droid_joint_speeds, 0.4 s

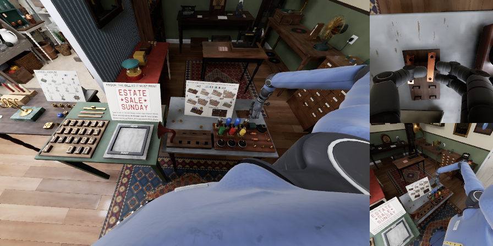R joints 81 76 -119 78 -53 5 -58, 576 -825 24, 0 0 -100, -88 47 0, 16, tips 0 -20 159, 15 19 160, -15 19 160. Torso joints 854. Base. Head -20 54. Camera 123 -36 883, 54 -19 -82, -34 -94 -1

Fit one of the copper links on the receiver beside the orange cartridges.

[0.03, -0.03, -0.10, -0.03, 0.07, 0.03, 0.02, 0.89, 0.000, 0.000, 0.000, 0.000, 0.000, 0.000, 0.000, 0.000, 0.000, -0.002, 0.000, 0.000, 0.000, 0.00, 0.00]
